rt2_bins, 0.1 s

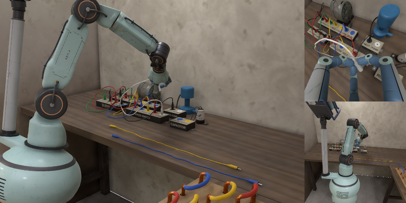R 494 -92 174, 48 45 -75, 10 -88 -46, 7, tips 0 -11 130, 12 7 132, -9 0 131. Base. Camera -757 -1166 560, 72 64 -26, 66 -75 -1

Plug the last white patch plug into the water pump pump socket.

0 146 128 128 136 128 124 255 128 128 128 128 128 128 128 128 128 128 128 128
